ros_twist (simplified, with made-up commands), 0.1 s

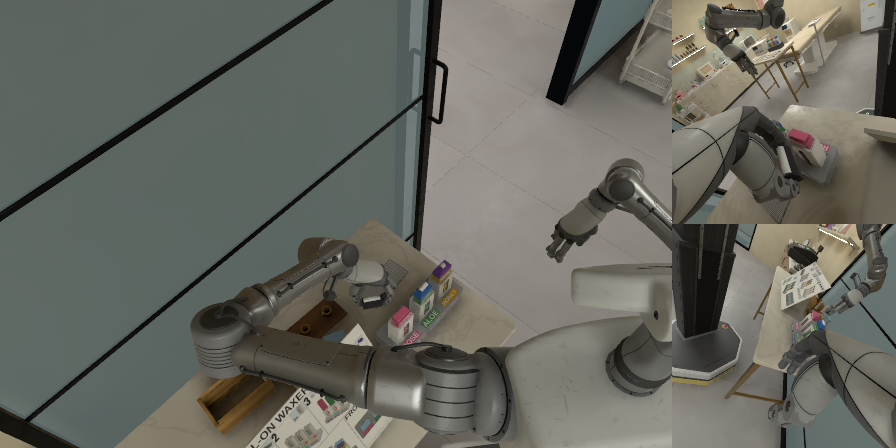R 524 -209 211, 1 -3 -100, -36 93 -4, 57, tips 13 14 134, 26 87 136, 7 87 135, -11 43 71. L 462 301 194, -11 -3 -99, -8 100 -2, 45, tips 13 -16 134, 26 -76 135, 7 -77 135, -11 -46 60. Base. Camera -165 361 1438, 57 1 -82, -10 -99 -8

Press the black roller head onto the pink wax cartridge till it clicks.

right_twist: {linear: {x: 0.000, y: 0.000, z: 0.000}, angular: {x: 0.00, y: 0.00, z: 0.00}}
right_gripper: {position: 0.057}
right_thumb: {thumb_x: 0.000, thumb_y: 0.000, thumb_z: 0.000}
right_index: {index_x: 0.000, index_y: 0.000, index_z: 0.000}
right_middle: {middle_x: 0.000, middle_y: 0.000, middle_z: 0.000}
right_ring: {ring_x: 0.000, ring_y: 0.000, ring_z: 0.000}
left_twist: {linear: {x: -0.026, y: -0.076, z: -0.001}, angular: {x: 0.01, y: -0.02, z: 0.70}}
left_gripper: {position: 0.030}
left_thumb: {thumb_x: 0.000, thumb_y: 0.000, thumb_z: 0.000}
left_index: {index_x: 0.000, index_y: 0.000, index_z: 0.000}
left_middle: {middle_x: 0.000, middle_y: 0.000, middle_z: 0.000}
left_ring: {ring_x: 0.000, ring_y: 0.000, ring_z: 0.000}
cmd_vel: {linear: {x: 0.000, y: 0.000}, angular: {z: 0.00}}
